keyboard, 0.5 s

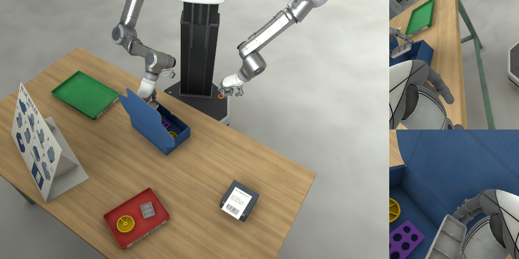R -169 1139 949, 0 100 0, -47 0 -88, 91, tips 10 -2 134, 26 105 135, 7 106 135, -11 47 60. L 217 1103 1011, 18 98 -3, 97 -18 -17, 21, tips 15 -25 122, 17 -77 123, 7 -47 80, -11 -44 71. Base. Camera 2052, 3 81 59, 100 -4 0

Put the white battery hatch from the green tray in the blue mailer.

R> a1 f20 x15
